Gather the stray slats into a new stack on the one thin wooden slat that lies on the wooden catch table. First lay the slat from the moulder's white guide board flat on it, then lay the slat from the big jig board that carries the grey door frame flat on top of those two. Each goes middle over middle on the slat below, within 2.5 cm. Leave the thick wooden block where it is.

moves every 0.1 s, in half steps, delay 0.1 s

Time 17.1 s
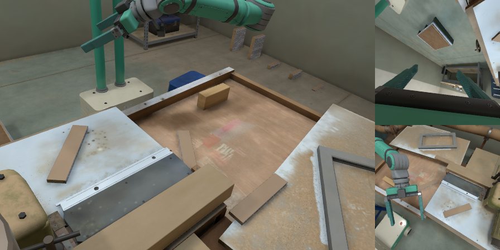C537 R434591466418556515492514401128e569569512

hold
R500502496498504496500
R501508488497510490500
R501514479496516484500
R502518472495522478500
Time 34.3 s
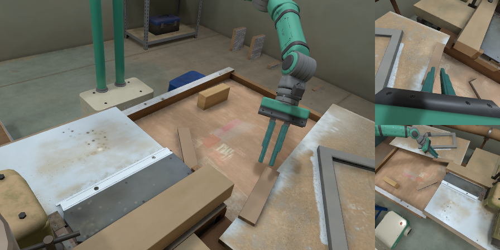C537 R571638390477580445408500538033e578556522

R492534453500520500540
R488538459500518500540
R487540464499510498540
R489536470499502498518
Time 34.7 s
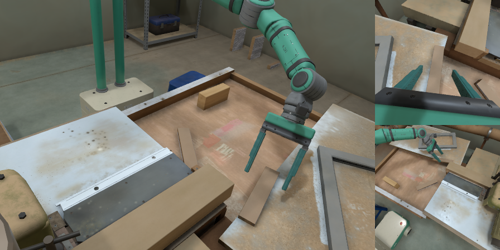C537 R569645380468580449414499552111e566567508

R489530479
R493522486
R498512492
hold
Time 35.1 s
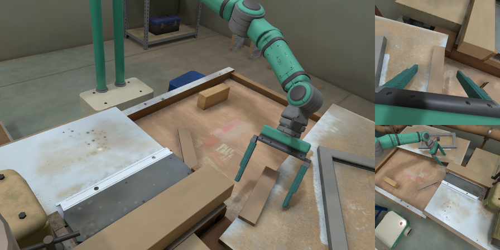C537 R567651375468580449415500553128e558572501

hold
hold
R500500500500500500460
R500500500500500500460
R500500500500500500460
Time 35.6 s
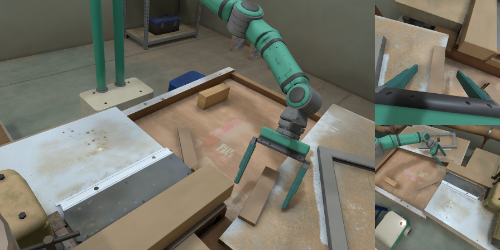C537 R567652375468580449415500553124e558573500

R500500500500500500460
R500500500500500500460
R500498500500500500460
R500498500500500500490
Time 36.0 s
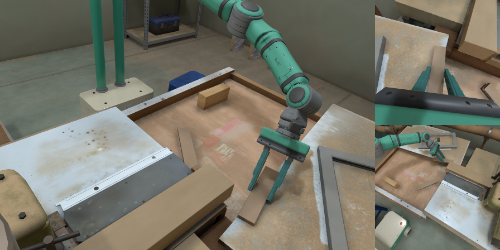C537 R567652375468580449415500553045e558573500

R500500500500500500490
R502488504500500500490
R507468510e527474518
R518450527500496500500e553458543
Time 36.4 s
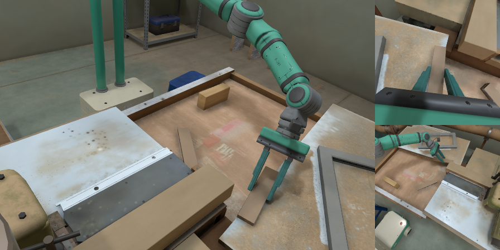C537 R567651375468580449415500553044e559572501

R525444550500490500500e578448575
R525446572500484500500e589440601
R517460588501478502500e583436611
R506478596501474502500e569428606
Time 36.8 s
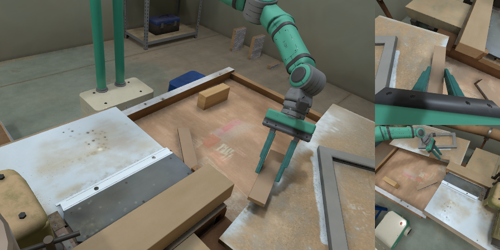C537 R571640384473580446411501546044e573561515

R491492598501472502500e551412593
R476502586501474502500e527404563
R471508566501478502500e505408529
R469510549501480502500e489410501
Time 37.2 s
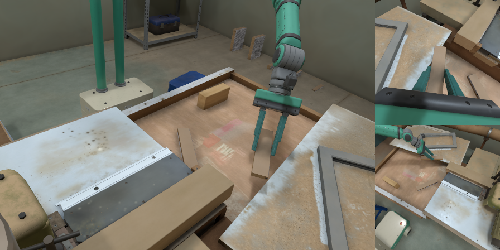C537 R570638404484580442404501527044e585542535

R470510547501480502500e482418491
R465510542503482501500e487448496
R463512537503484501500e504498513
R463512530501484502500e522540534
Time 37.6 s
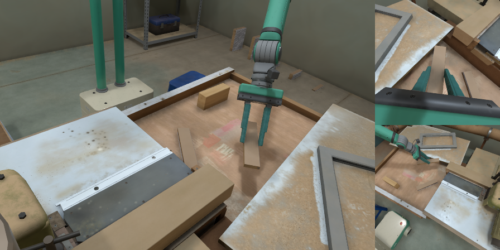C537 R563640415493580440401500512044e583527536

R463512530498484501500
R449516537500480500500
R432520543500474500500
R426522540500474500500e509580509
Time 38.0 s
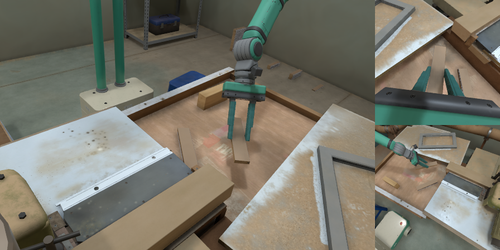C537 R555643422500580440400500500044e587537542

R431520532498480501500e499564494
R445518523500488500500
R458514519500492500500
R474508511
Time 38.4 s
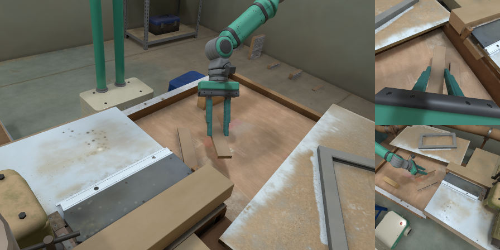C537 R541647429509580440401500485044e588552542

R492502502500498500500
hold
R500500500
R498500501
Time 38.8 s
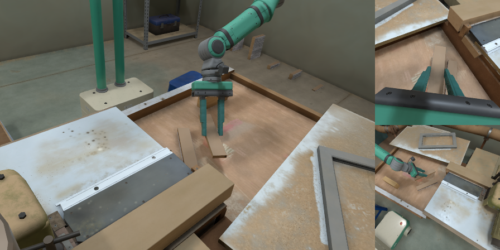C537 R537648430510580441402500483044e587554541

R479508502
R454516503
R439524504500502500500e486532467
R437530505500502500500e482534464
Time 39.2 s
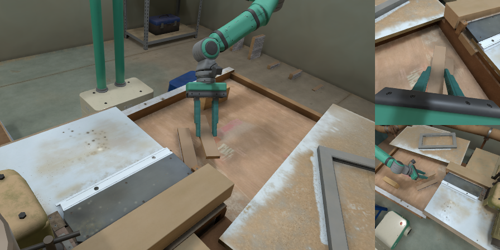C537 R531651431510580441401500483044e586558539

R445536503
R457540504
R474538502
R485536501
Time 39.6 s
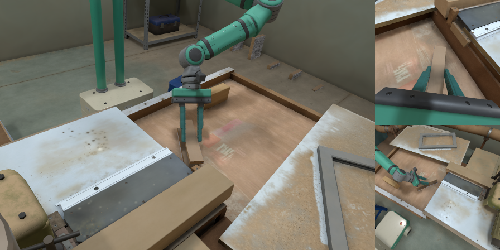C537 R520659432510580441401500484044e583566533

R494528501e493518495
R498520501
R500510500
hold
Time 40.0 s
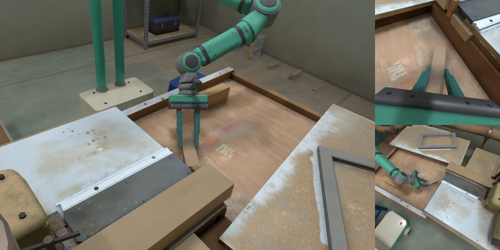C537 R519664432510580441401500484044e581571532

R500500500
hold
hold
R500502500
R500506500
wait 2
R500506500500500500526
hold
R500506500
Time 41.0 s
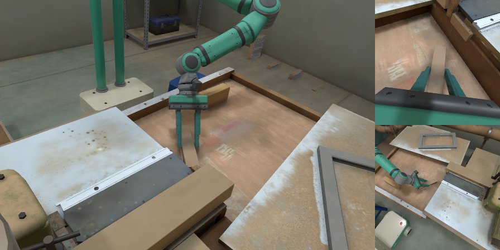C537 R519665432510580441401500484064e581572532

hold
R500490500500500500514
R499472503
R500450509500500500515e509462504
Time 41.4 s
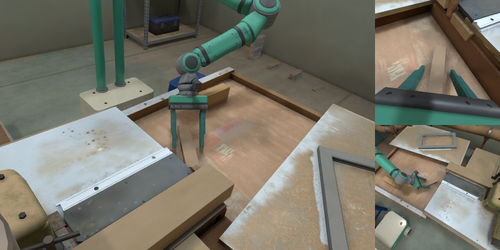C537 R519664432510580441401500484084e581572532

R498432519e514446511
R499422530500500500514e518440518
R495420538e517442525
R493428544500500500515e514448524
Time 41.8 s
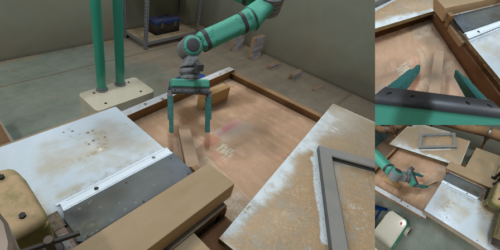C537 R519649437510580440401500484113e584562534

R494440541
R493454535
R493468526
R495480516
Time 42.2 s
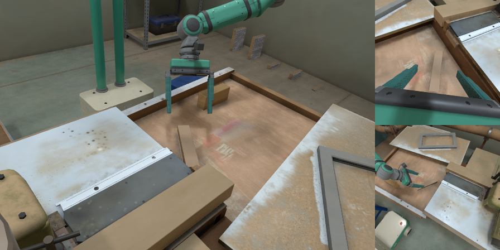C537 R517637445510580440401500484128e587553540

R499490507
hold
hold
hold
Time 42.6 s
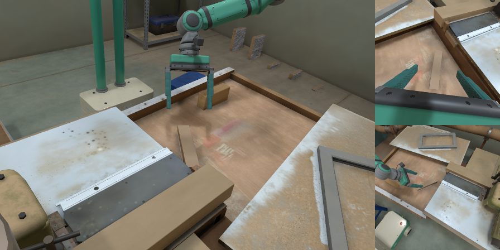C537 R517635446510580440401500484128e587551541

hold
hold
hold
hold
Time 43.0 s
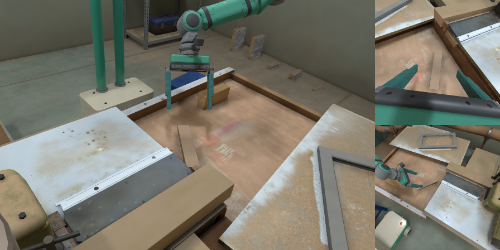C537 R517635446510580440401500484128e587551541

hold
hold
hold
hold
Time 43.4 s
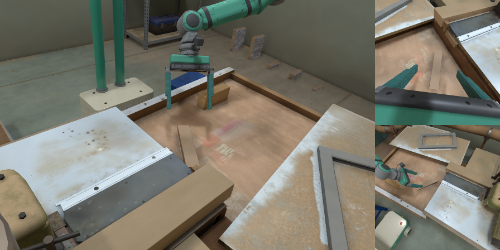C537 R517635446510580440401500484128e587551541

done
